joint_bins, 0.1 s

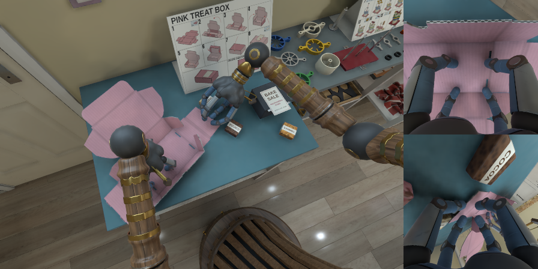R joints 70 27 -70 88 70 -91 -82, 622 -243 36, 5 70 -71, 5 71 70, 37, tips 0 -29 179, 28 0 178, 0 27 178, -27 0 179. L joints 15 22 -45 93 16 -107 -9, 626 54 20, 1 0 -100, -74 67 0, 92, tips 0 56 179, 54 2 178, -1 -56 178, -57 1 179. Torso joints 461. Base. Camera 388 53 763, 26 -28 -93, -71 -71 2

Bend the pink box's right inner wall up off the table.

128 128 130 127 133 127 126 49 128 128 128 128 128 128 128 128 128 128 128 128 128 128 128 128 128 128 128 118 128 128 128 128 128 128 128 128 128 128 128 128 128 128 128 128
